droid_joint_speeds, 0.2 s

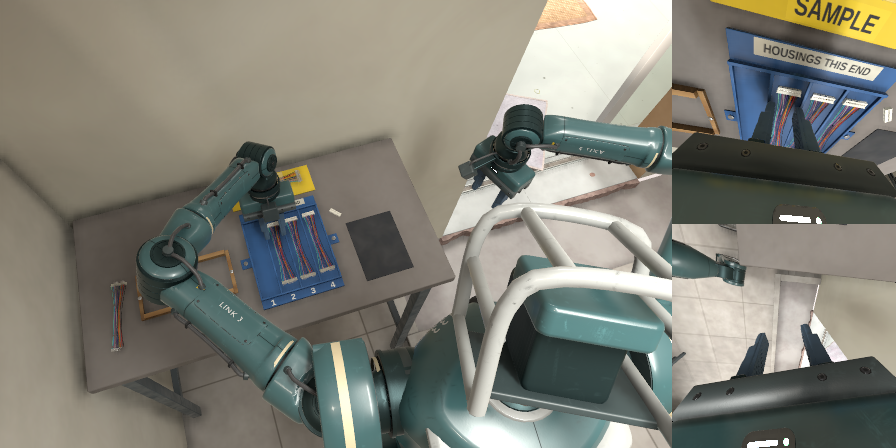R joints 109 40 -100 110 -76 87 -50, 417 -145 955, 0 0 -100, 89 47 0, 46. L joints 99 48 -116 84 108 -83 39, 463 297 825, -26 -4 -96, 13 -99 0, 25. Torso joints 319. Base. Camera -48 243 1812, 46 -8 -89, -15 -99 1

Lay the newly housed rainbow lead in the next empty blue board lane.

[0.00, 0.00, 0.00, 0.00, 0.00, 0.00, 0.00, 0.58, 0.00, 0.00, 0.00, 0.00, 0.00, 0.00, 0.00, 0.70, 0.000, 0.000, 0.000, 0.00]
